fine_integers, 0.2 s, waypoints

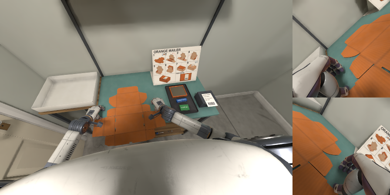R 466 -129 872, 24 5 -97, 95 20 24, 41, tips 15 18 125, 21 74 126, 4 74 126, -12 75 122, -27 77 109. L 466 282 872, 24 -5 -97, -95 20 -24, 41, tips 15 -19 124, 21 -74 126, 4 -74 126, -12 -75 122, -27 -77 109. Base. Head -9 57. Camera 118 -11 1567, 53 -8 -84, -15 -99 0
46603,-12912,87234,18726,23101,2802,4111,1542,1832,12477,2095,7450,12566,408,7435,12552,-1240,7481,12174,-2733,7721,10895,46602,28208,87154,-18758,23120,-2864,4055,1518,-1870,12398,2098,-7443,12569,413,-7408,12554,-1242,-7493,12167,-2723,-7676,10923,0,0,0,-1508,10008

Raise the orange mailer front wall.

45678,-12348,88787,18554,23084,3023,4502,1439,1504,12482,2095,7414,12516,408,7448,12453,-1241,7443,12124,-2733,7633,10896,46415,27708,88153,-18271,23567,-2818,6010,1456,-395,12461,2098,-8507,12570,413,-8530,12555,-1243,-8505,12168,-2724,-8548,10924,1,-6,0,-1497,10004
